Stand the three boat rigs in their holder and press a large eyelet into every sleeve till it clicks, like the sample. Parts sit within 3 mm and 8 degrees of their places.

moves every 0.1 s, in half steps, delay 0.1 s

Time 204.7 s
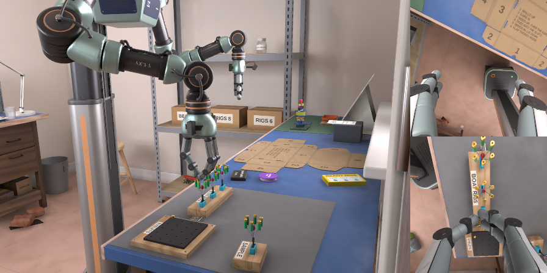C512 R499573469499600500589501455000t500491646i512506646m488509647e424489467 L540546653500600500493500400126t500575645i512426647m488426647e465509664

Rt500496500i500504500
hold
hold
Ri500502501
R498494501
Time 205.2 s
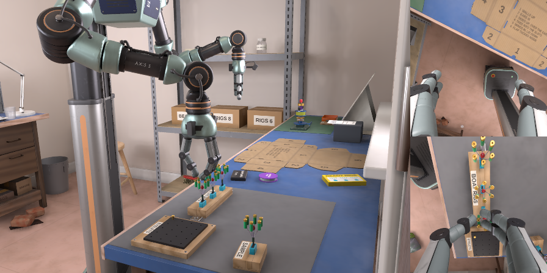C512 R499573469499600500589501455007t500487646i512510646m488512647e424489467 L540546653500600500493500400126t500575645i512426647m488426647e465509664

R498490501
R492484491500506500500
R481478472500518500500
R471480457499528498500
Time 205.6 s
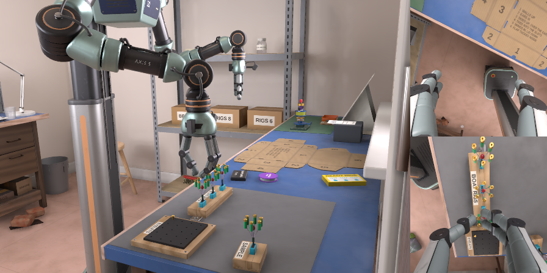C512 R498571468499600500589501454008t500487646i512511647m488512647e423487465 L540546653500600500493500400126t500575645i512426647m488426647e465509664

R466488450500532500500
R465496449500534500500
R468502452500534500500
R470514460500534500500
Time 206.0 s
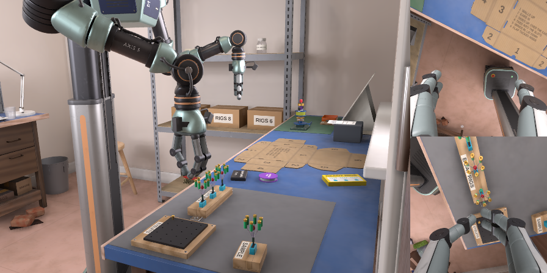C512 R492568458499600500576501435008t500487646i512511647m488512647e423471454 L540546653500600500493500400126t500575645i512426647m488426647e465509664

R477528472500534500500
R479540480499534498500
R482544483499534498500
R483550485500532500500
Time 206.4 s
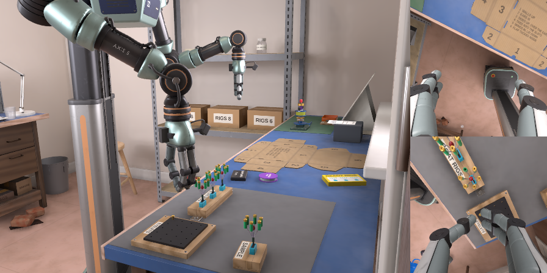C512 R487575451500600500555500417008t500487646i512512647m488512647e421473455 L540546653500600500493500400126t500575645i512426647m488426647e465509664

R487556487500528500500
R490544492500518500500
R493522497
hold
